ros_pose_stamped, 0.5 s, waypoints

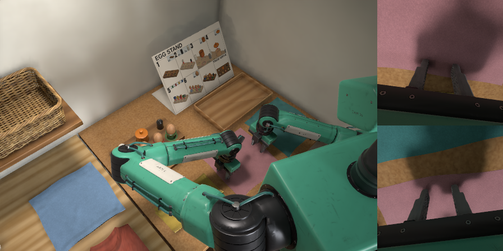R 497 -120 16, 1 -1 -100, -94 -34 0, 40. L 428 77 13, -1 1 -100, -94 -33 1, 41. Base. Camera -76 412 1070, 58 -21 -79, -33 -94 1
right_pose: {position: {x: 0.4965, y: -0.1197, z: 0.0160}, orientation: {x: 0.818, y: -0.576, z: 0.004, w: 0.000}}
right_gripper: {position: 0.0401}
left_pose: {position: {x: 0.4278, y: 0.0765, z: 0.0135}, orientation: {x: 0.816, y: -0.578, z: -0.007, w: 0.002}}
left_gripper: {position: 0.0407}
base: {forward: 0.0000, left: 0.0000, turn_left: 0.000}

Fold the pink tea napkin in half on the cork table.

right_pose: {position: {x: 0.4970, y: -0.1197, z: 0.0127}, orientation: {x: 0.818, y: -0.576, z: 0.003, w: 0.000}}
left_pose: {position: {x: 0.4277, y: 0.0767, z: 0.0097}, orientation: {x: 0.816, y: -0.578, z: -0.007, w: 0.002}}
left_gripper: {position: 0.0376}
base: {forward: 0.0000, left: 0.0000, turn_left: -0.001}
